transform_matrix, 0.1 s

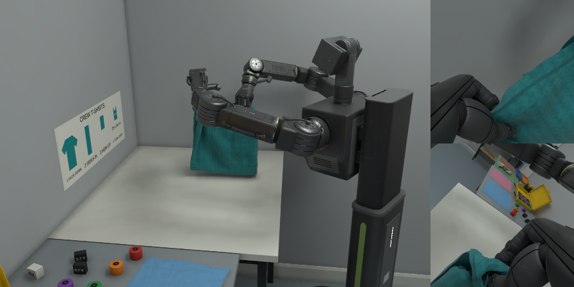R 479 -5 300, -3 8 -100, -33 94 8, 3, tips 12 19 104, 17 34 102, 3 35 104, -11 38 102, -23 40 92. L 643 88 301, 8 -8 -99, -69 71 -11, 1, tips 12 -29 105, 17 -43 106, 4 -42 107, -11 -39 102, -24 -40 92. Base. Camera -593 1302 775, 65 -68 -34, -73 -69 -3
right matrix: -0.944 -0.330 -0.025 0.479 -0.331 0.940 0.080 -0.005 -0.003 0.084 -0.996 0.300; gripper: 0.003; thumb: 0.012 0.019 0.104; index: 0.017 0.034 0.102; middle: 0.003 0.035 0.104; ring: -0.011 0.038 0.102; little: -0.023 0.040 0.092
left matrix: -0.715 -0.695 0.082 0.643 -0.700 0.710 -0.079 0.088 -0.003 -0.114 -0.993 0.301; gripper: 0.001; thumb: 0.012 -0.029 0.105; index: 0.017 -0.043 0.106; middle: 0.004 -0.042 0.107; ring: -0.011 -0.039 0.102; little: -0.024 -0.040 0.092
base: 0.000 0.000 0.000

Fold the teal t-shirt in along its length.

right matrix: -0.933 -0.358 -0.024 0.462 -0.359 0.932 0.055 0.023 0.002 0.059 -0.998 0.289; gripper: 0.000; thumb: 0.015 0.048 0.093; index: 0.015 0.021 0.095; middle: 0.005 0.030 0.100; little: -0.023 0.041 0.092
left matrix: -0.720 -0.685 0.107 0.626 -0.694 0.712 -0.112 0.116 0.001 -0.155 -0.988 0.290; gripper: 0.000; thumb: 0.017 -0.065 0.086; index: 0.016 -0.024 0.096; middle: 0.004 -0.029 0.100; ring: -0.010 -0.038 0.103; little: -0.023 -0.040 0.092
